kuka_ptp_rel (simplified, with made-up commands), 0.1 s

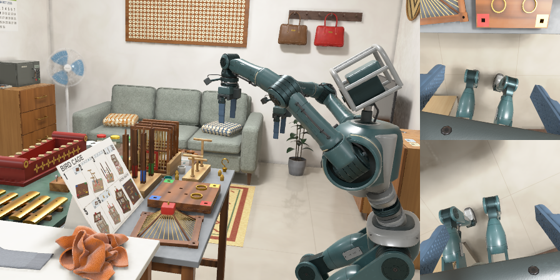R joints 127 46 -99 111 -60 98 -115, 376 -178 294, 0 0 -100, 0 -100 0, 110. L joints 135 7 -124 51 -40 101 -144, 523 89 389, 0 0 -100, 0 -100 0, 110. Torso joints 261. Base. Camera -12 1585 689, 36 -90 -24, -92 -38 5

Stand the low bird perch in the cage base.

; hold
